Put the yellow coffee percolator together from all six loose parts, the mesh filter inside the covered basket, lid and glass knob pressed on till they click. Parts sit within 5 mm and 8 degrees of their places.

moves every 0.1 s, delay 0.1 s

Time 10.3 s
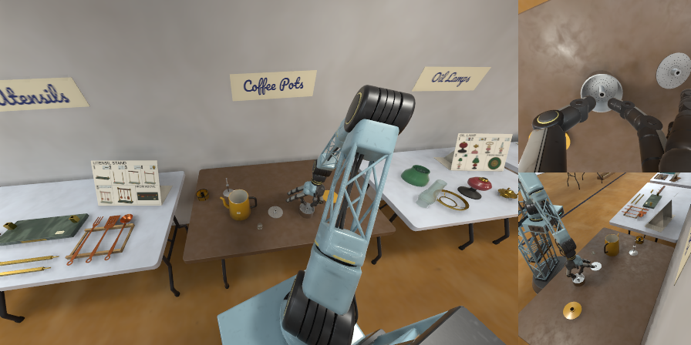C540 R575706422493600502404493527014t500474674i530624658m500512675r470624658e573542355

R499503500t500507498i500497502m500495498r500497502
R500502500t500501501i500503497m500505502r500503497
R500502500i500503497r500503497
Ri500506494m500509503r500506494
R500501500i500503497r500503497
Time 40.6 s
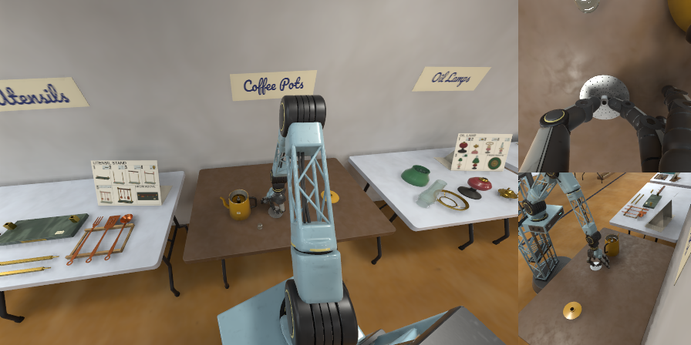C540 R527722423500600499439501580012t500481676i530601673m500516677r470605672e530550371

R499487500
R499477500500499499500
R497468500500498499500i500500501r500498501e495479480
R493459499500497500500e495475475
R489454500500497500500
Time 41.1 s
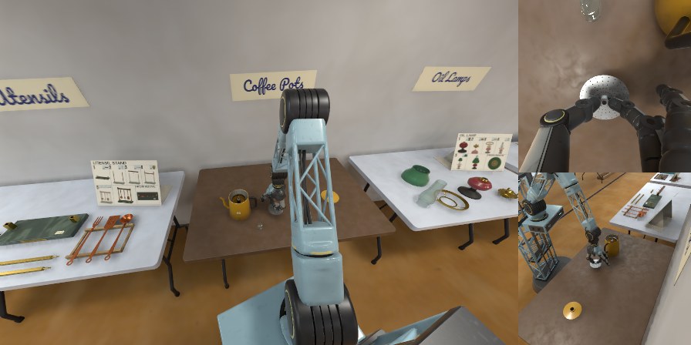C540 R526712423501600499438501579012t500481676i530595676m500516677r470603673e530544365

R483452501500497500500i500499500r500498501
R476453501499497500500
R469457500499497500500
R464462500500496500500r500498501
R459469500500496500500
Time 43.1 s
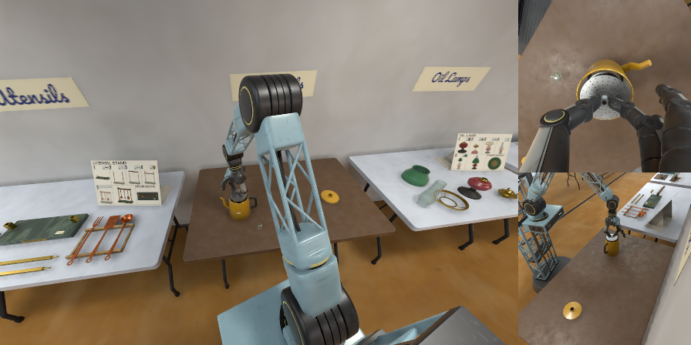C540 R469682422501600499425501566012t500481676i530594676m500516677r470599675e506534348

hold
R500503500
R499506500500499499500
R499506501
R499505500
R500505500
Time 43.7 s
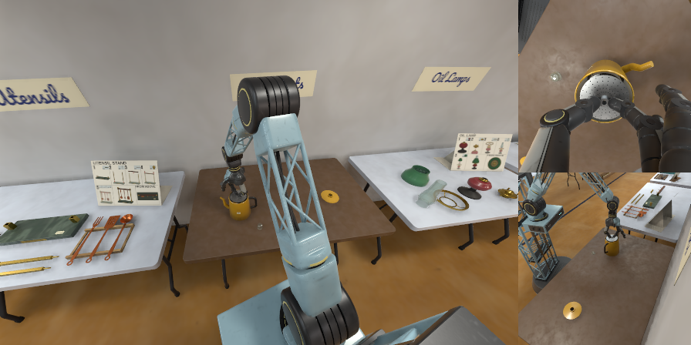C540 R469685423502600499424502565012t500481676i530594676m500516677r470599675e505535349

R500507500
R500509500
R501511499
R501511500
R500508500
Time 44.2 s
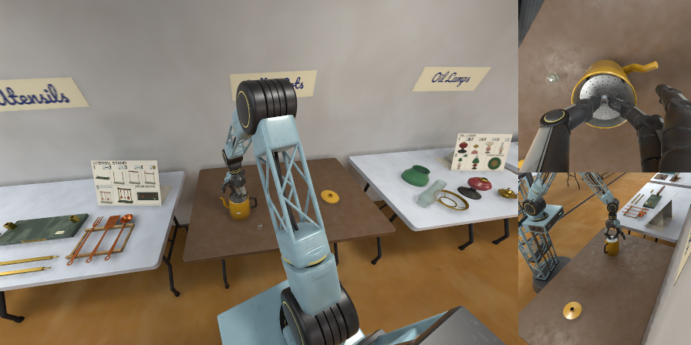C540 R469689422502600499424502565012t500481676i530594676m500516677r470599675e504537351

R500504500
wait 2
R500501500t500503499m500496499
R500500500t500501500m500499500
Rt500499500m500501500
R500498500t500499500
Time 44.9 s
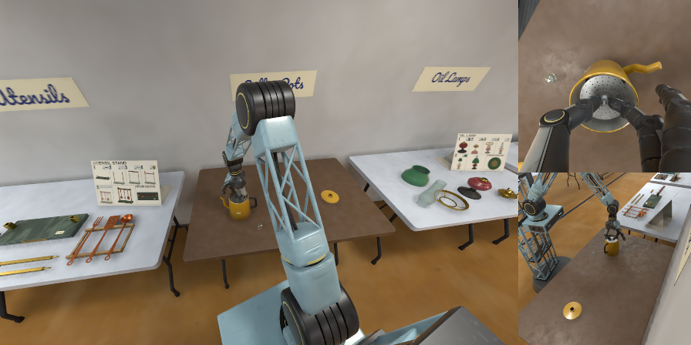C540 R469691423502600499424502565013t500481676i530594676m500516678r470599675e504538352

R500491500t500499500m500501500
R501481499t500498500m500501500
R506469494500497500500t500495500i500502499m500505500r500502499
R512461489500494501500t500492500i500515492m500509500r500513492
R518457484500492501500t500490500i500517491m500511500r500519488
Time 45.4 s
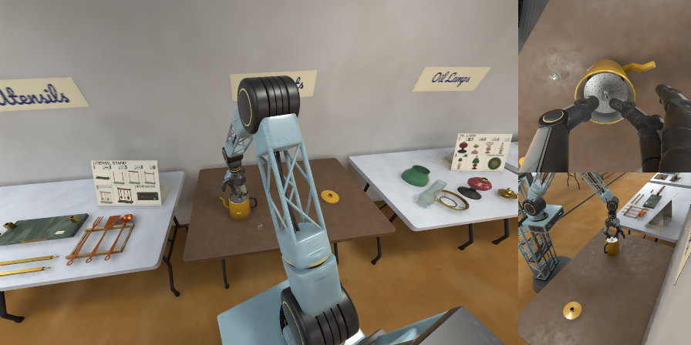C540 R470683422502600499423502564018t500478676i530595676m500519678r470600675e506534348

R523457480500490501500i500516490r500518487
R527461476499488500500i500515489r500511491
R530466474499487500500i500513491r500505496
R532478473499487501500
R533492472499486501500i500505496
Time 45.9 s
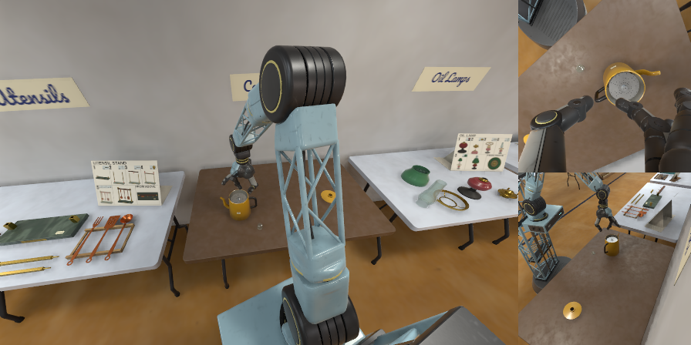C540 R483662411500600500412500548038t500468676i530619661m500530678r470617664e519520329

R530512474499485500500r500505496
R525529477499485500500r500504496
R519542483499486501500
R515548487500486501500
R510551491500485501500
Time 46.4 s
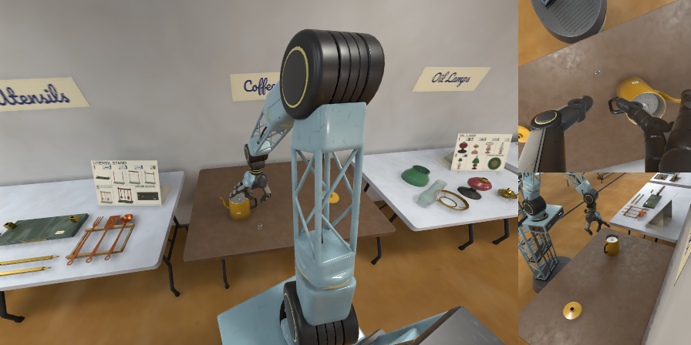C540 R497670398499600500403499523039t500468676i530624657m500530678r470623658e527517325

R507552494500486501500
R505552496501487501500
R503550497501488501500
R501544497501489501500
R501536499501490501500
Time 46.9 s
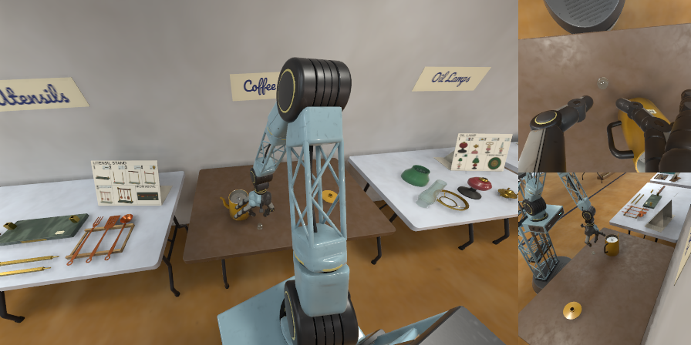C540 R501696395497600499400497499039t500468676i530624657m500530678r470624657e526528345

R501526499501492500500
R500517500501494500500
R500511500
R501507500
R500505499
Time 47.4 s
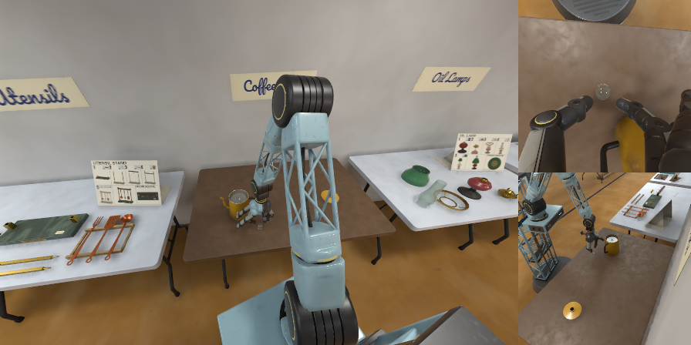C540 R501712395497600500401497484039t500468676i530624657m500530678r470624657e525536356

R500503500
hold
hold
hold
R500506500
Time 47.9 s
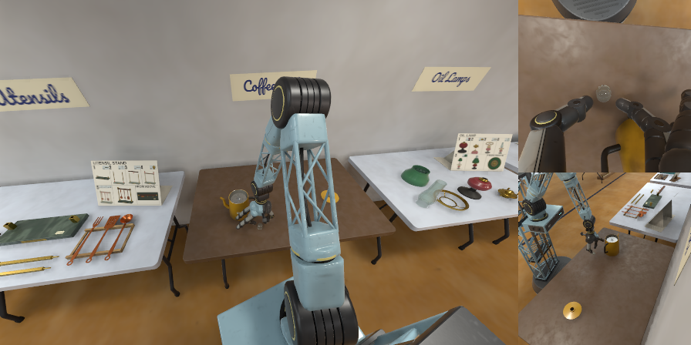C540 R501713395497600500401497484039t500468676i530624657m500530678r470624657e524537357

R500513499
R500516499
R501516499
R501512500
R501509500
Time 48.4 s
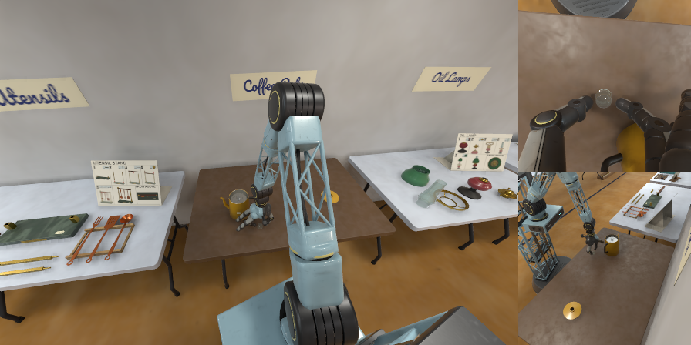C540 R501719395497600500401497485039t500468676i530624657m500530678r470624657e523541361

R500504500
hold
hold
Rt500502500m500499500
Rt500505500m500496500
Rt500505500
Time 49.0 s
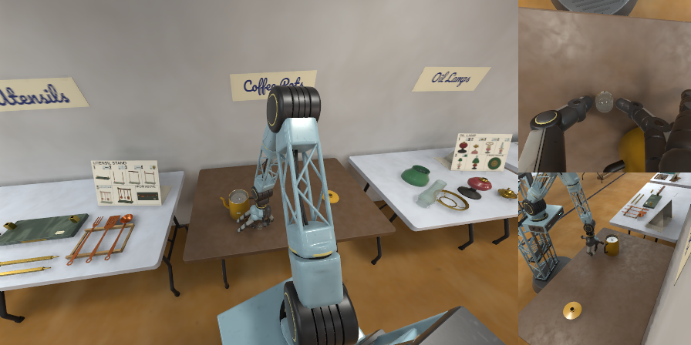C540 R501721395497600500401497485039t500468676i530624657m500530678r470624657e522543363

Rt500505500m500496500
Rt500505500m500496500
Rt500505500m500496500
Rt500502499m500497499
Rt500507497i500496504m500489496r500495504
Rt500512495i500493506m500481493r500493506
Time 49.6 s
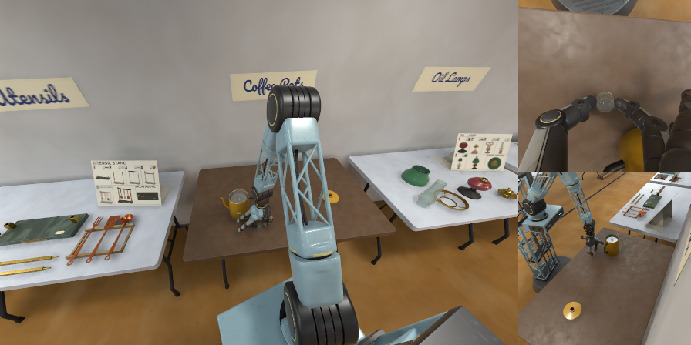C540 R501721395497600500401497484028t500474676i530624657m500525678r470624657e522543363

Rt500514495i500493506m500479492r500492506
R500499500t500514495i500492506m500479492r500492506
R501492500i500492506r500492506
R503482501i500492506r500492505
R511471505i500492505r500492505
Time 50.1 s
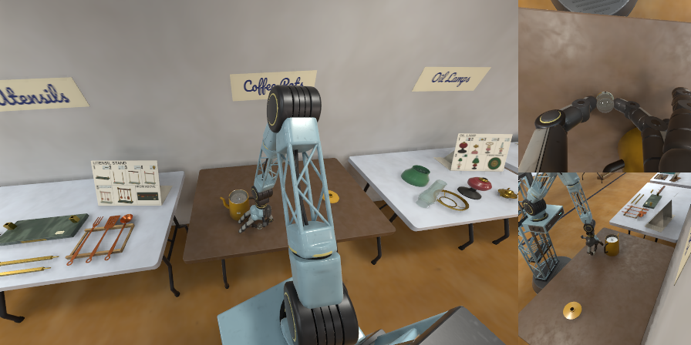C540 R502720394497600500401497484025t500475675i530614666m500524677r470614665e523542362

R521464510i500492505r500492505
R533466517r500492505
R542472521i500494503r500492504
R547479524r500491504e536494490
R549483524i500495502r500493503e533498494
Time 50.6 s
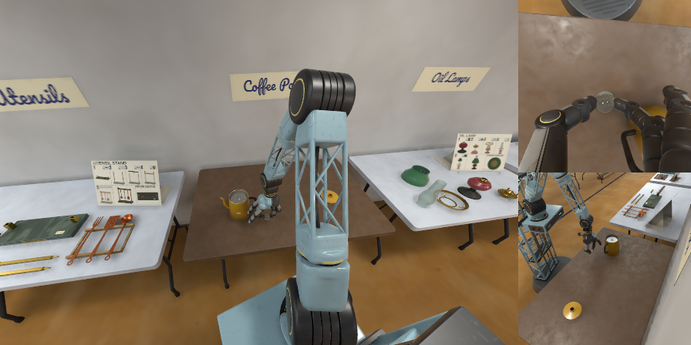C540 R515704401497600500401497484025t500476675i530604672m500524677r470601673e537532352

R550488524i500495502e531501497
R550491525i500495502e530504500
R550493525e529506501
R551494525500500500500e528507502
R551497525e527510504
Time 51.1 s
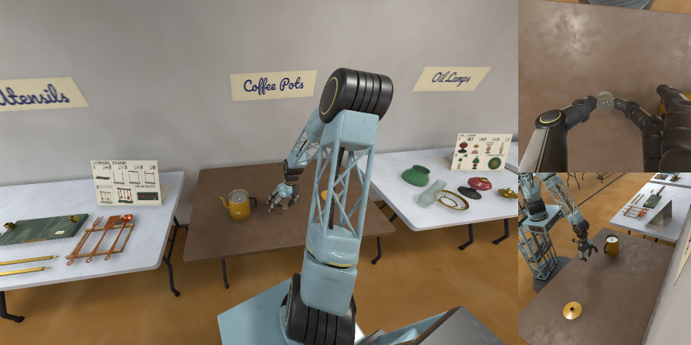C540 R541697414497600500401497484025t500476675i530596676m500524677r470595676e554533350

R551498525e526511506
R550499525
R550500525
R551502525
R551503524
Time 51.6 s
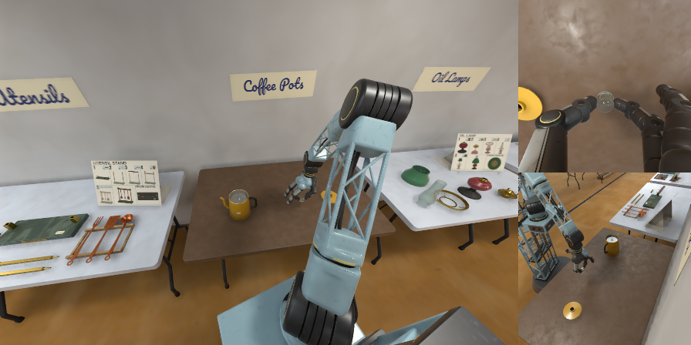C540 R568696428496600499401496484025t500476675i530595676m500524677r470595676e569540353

R551504524
R550505525
R550507525
R550509524
R550511524
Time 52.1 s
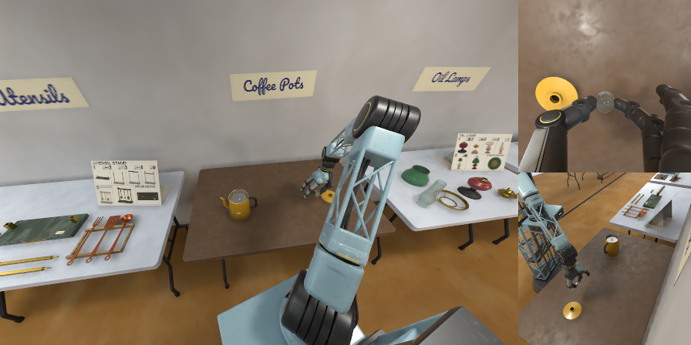C540 R595699441496600499401496484025t500476675i530595676m500524677r470595676e583551359

R548513524
R543516521
R536517518
R524516512
R513514507
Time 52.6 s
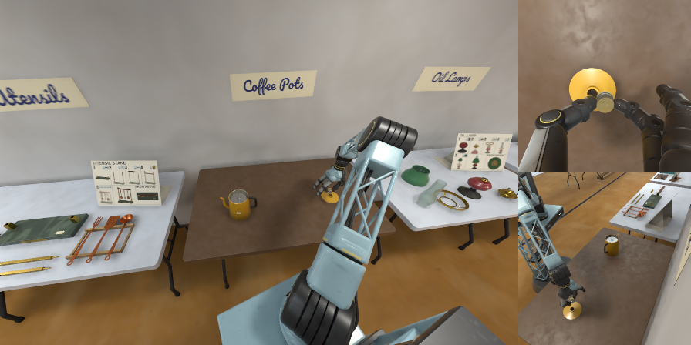C540 R619706453496600499401496484025t500476675i530595676m500524677r470595676e596568365

R505511503
R501508501
R500505500
R499503500
hold
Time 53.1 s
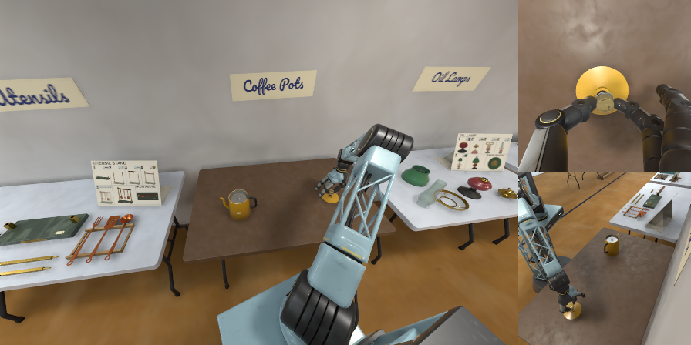C540 R623712455497600499401497484025t500476675i530595676m500524677r470595676e598573367

hold
hold
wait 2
R501501500
R502501501
R503502501
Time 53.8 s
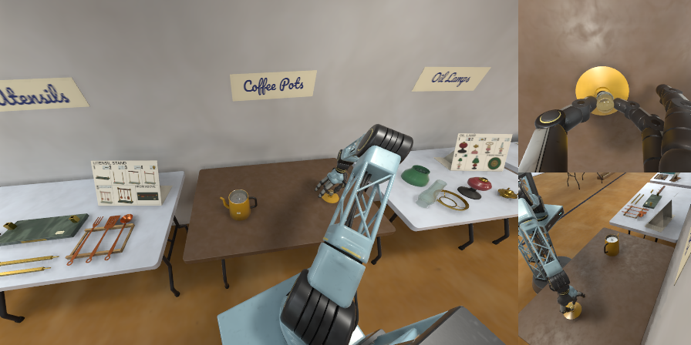C540 R623712455497600500401497484025t500476675i530595676m500524677r470595676e598574368

R503502502
R502503501
R500505500
R499506499
R499506500
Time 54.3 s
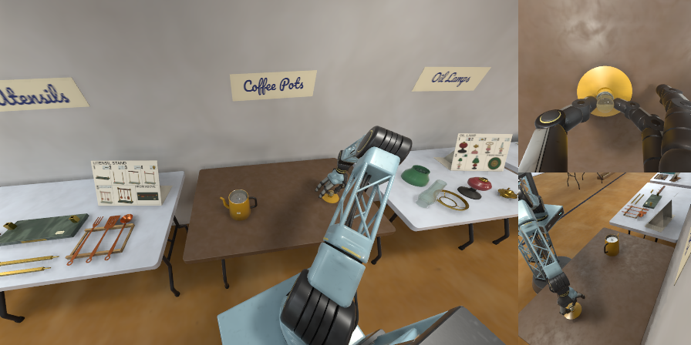C540 R624715456497600499401497484025t500476675i530595676m500524677r470595676e598575368

R500507500
R500509500
R500510500
R500510500
R500510500
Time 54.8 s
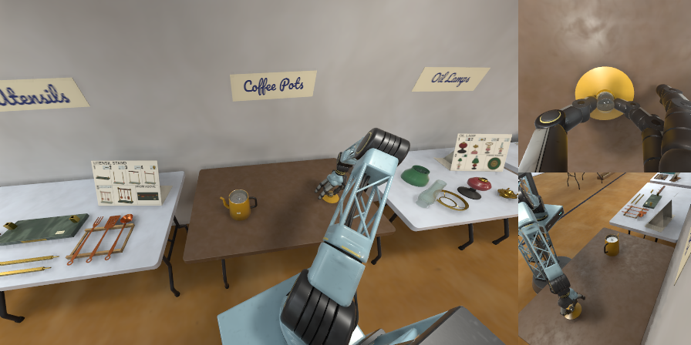C540 R625717456497600500401497484025t500476675i530595676m500524677r470595676e599578370

R500509499
hold
hold
R499500499
R497490499
R488477497
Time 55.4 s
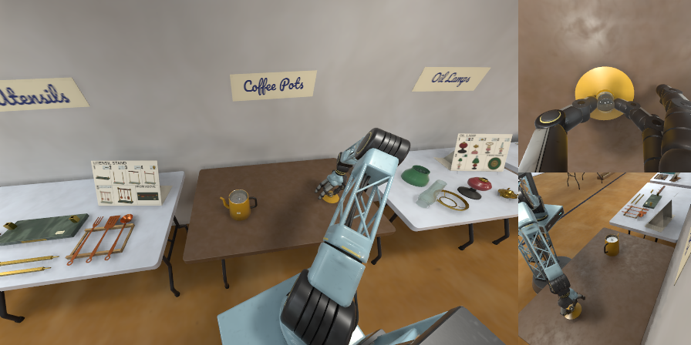C540 R624717455497600499401497484025t500476675i530595676m500524677r470595676e599577369

R476465495
R462465493
R455469492
R451472490
R449474490
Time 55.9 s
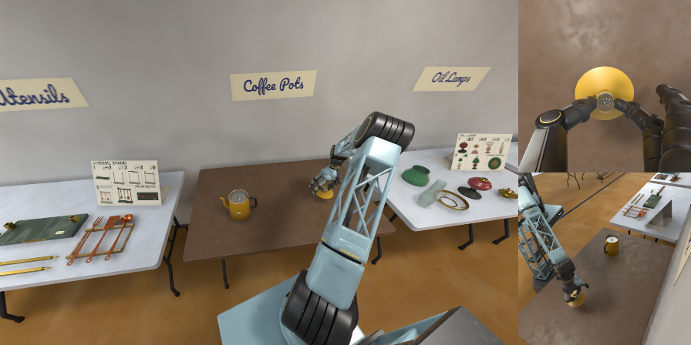C540 R607701452497600500401497484025t500476675i530595676m500524677r470595676e590562364

R448477490
R448479490
R448479489
R448480489
R447481490
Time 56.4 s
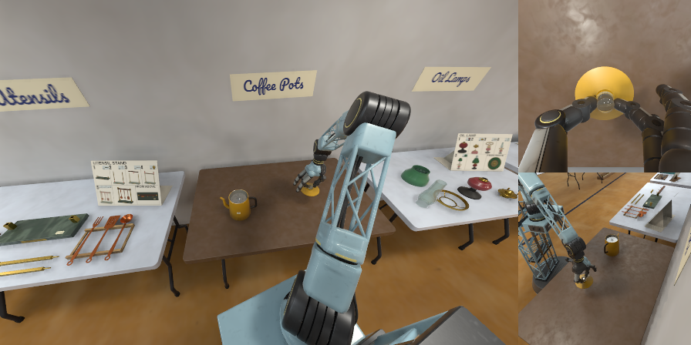C540 R579690446497600500401497485025t500476675i530595676m500524677r470595676e575547359

R446482490
R446483490
R446483489
R447484489
R447484489
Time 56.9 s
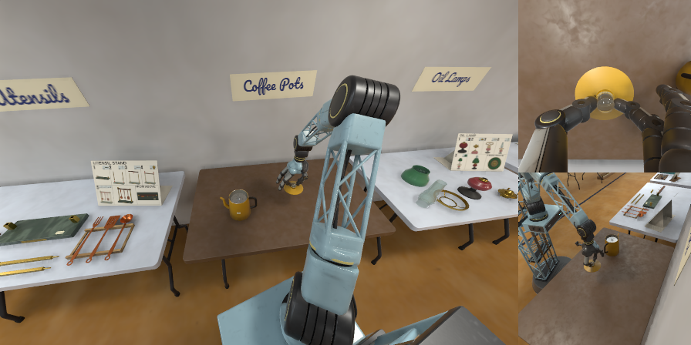C540 R551681441497600500401497484025t500476675i530595676m500524677r470595676e561537354

R446485490
R445486490
R445487489
R446487489
R446488489
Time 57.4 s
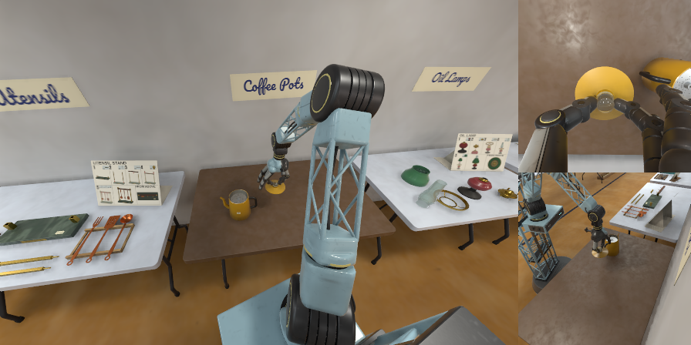C540 R522673435497600500401497484025t500476675i530595676m500524677r470595676e547531349

R445489489
R445490490
R445491490
R445494489
R445496489
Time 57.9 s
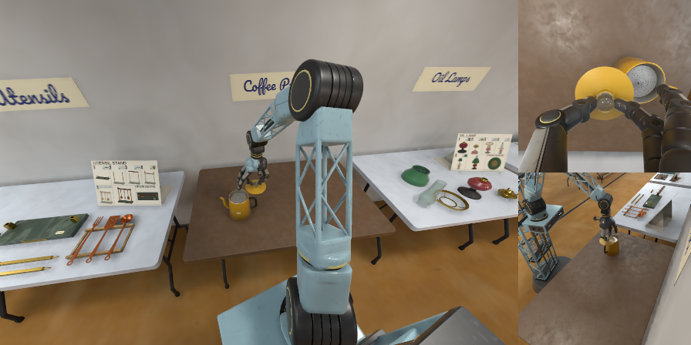C540 R492668429497600500401497485025t500476675i530595676m500524677r470595676e534528346

R449500490
R457504492
R470509494
R483510496
R493510498
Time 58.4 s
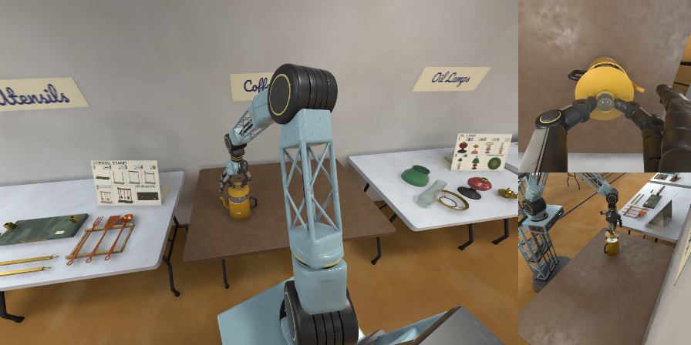C540 R470670424497600499401497484025t500476675i530595676m500524677r470595676e523530348

R498508499
R499505500
R500503500
R500501500
hold
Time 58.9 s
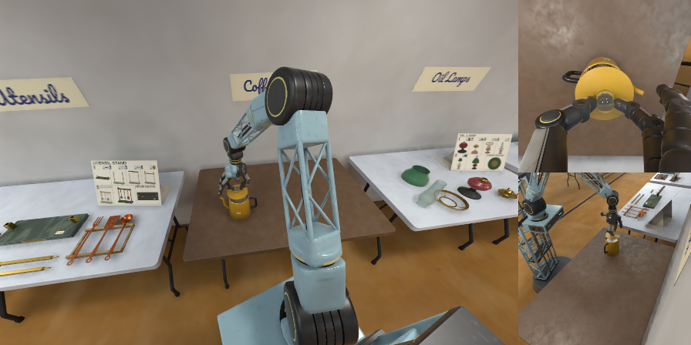C540 R469674424496600499401496484025t500476675i530595676m500524677r470595676e522532350

hold
R501504498
R503508497
R504510497
R503510498499500501500
R501508498
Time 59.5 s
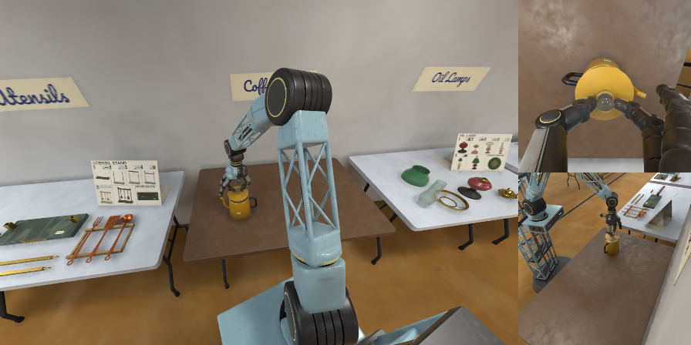C540 R470676423496600499401496484025t500476675i530595676m500524677r470595676e522533351

R501507499
R500505500
R500505500
R500506500
R500507499
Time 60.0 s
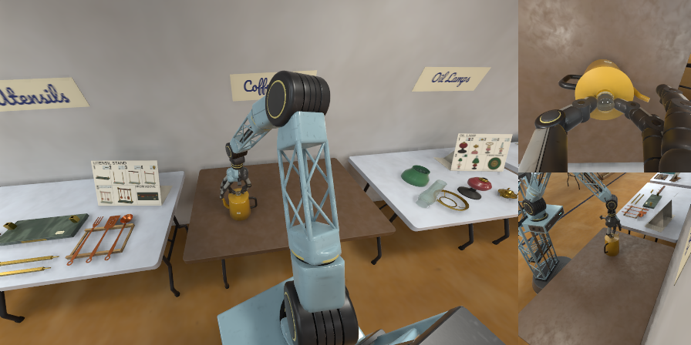C540 R470681423496600498401495484025t500476675i530595676m500524677r470595676e522534353

R500507500
R500509500
R500509500
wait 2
R500504500
R500500500
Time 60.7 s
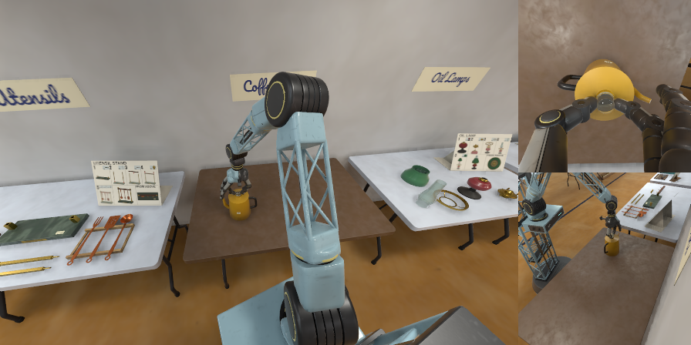C540 R470682423495600499401495484025t500476675i530595676m500524677r470595676e521535354

R500499500
R500498500
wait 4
R500500500t500510497m500484495
R500501500t500503499m500494499
Rt500499500m500501500
hold
Rt500499500
R500499500t500499500m500501500
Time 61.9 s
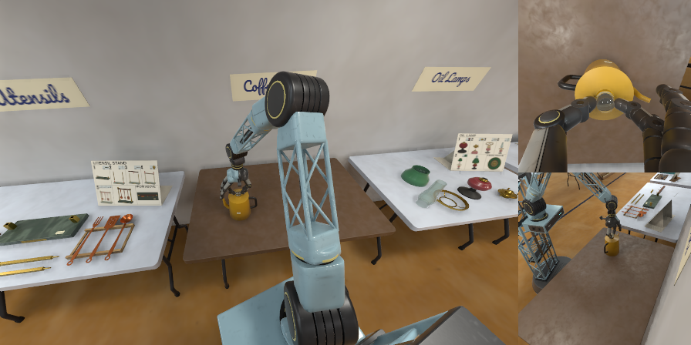C540 R470681423496600499401495484029t500474675i530595676m500526677r470595676e522535353

R500492500t500496500i500502499m500503500r500502499
R500482499t500491500i500511494m500508500r500511495
R501469498t500488500i500517491m500511500r500516491
R502459496t500487501i500516490m500512501r500520488
R504453493t500487501i500515490m500512501r500518488
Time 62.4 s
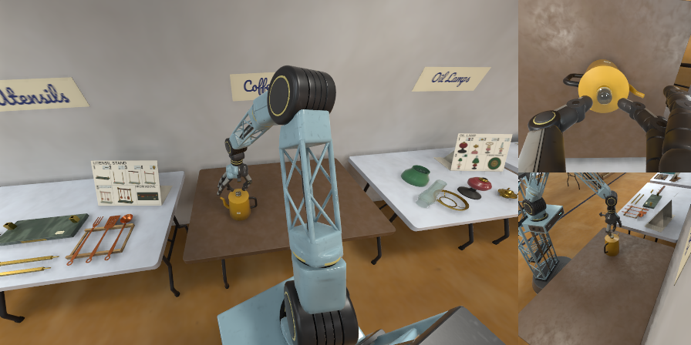C540 R470672422495600499401495484047t500465675i530608669m500535677r470607670e523531349

R506453488t500489500i500513491m500509500r500513490
R507458485i500509493m500505500r500508494
R507464484i500505495
R506474487i500503497r500502498
R504483491
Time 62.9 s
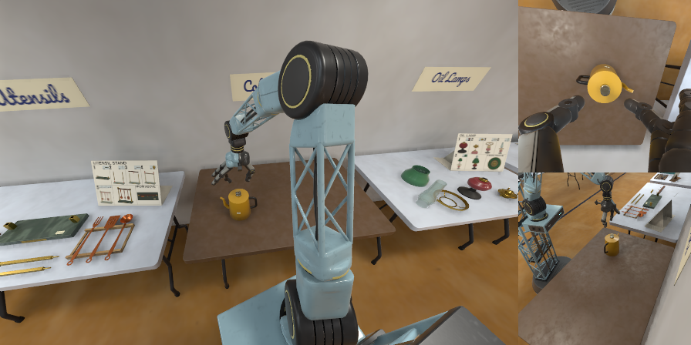C540 R474649416495600499401495484069t500453676i530623658m500545678r470625657e527521333

R502492496r500501498
Rr500503497
R500500500r500503497
Rr500503497
hold
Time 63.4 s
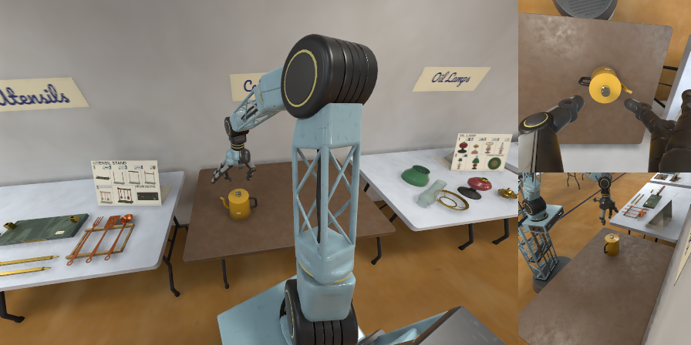C540 R474646414495600499401495484070t500452676i530625657m500545678r470619662e528519329

Rr500503497
Rr500503497
Rr500503497
Rr500503497
Rr500504496
hold
Rr500506495
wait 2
Rr500505496
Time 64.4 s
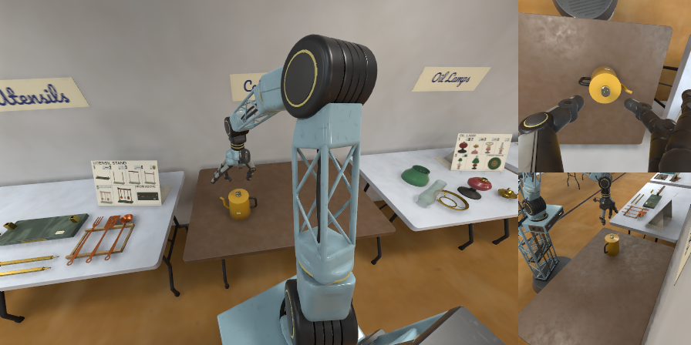C540 R474646414496600499401495484070t500452676i530625657m500545678r470617664e528519329

Rr500505496
Rr500505496
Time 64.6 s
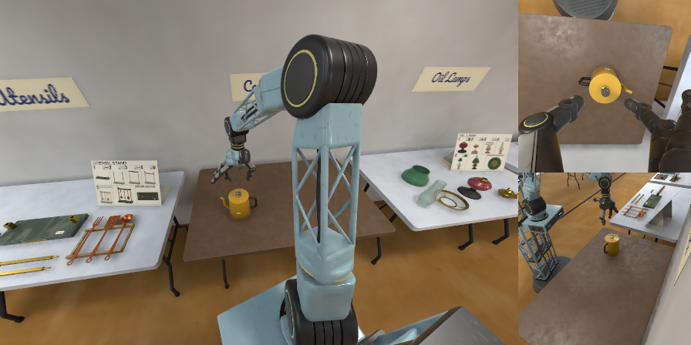C540 R474646414496600499401495484070t500452676i530625657m500545678r470619662e528519329

Rr500504496
done
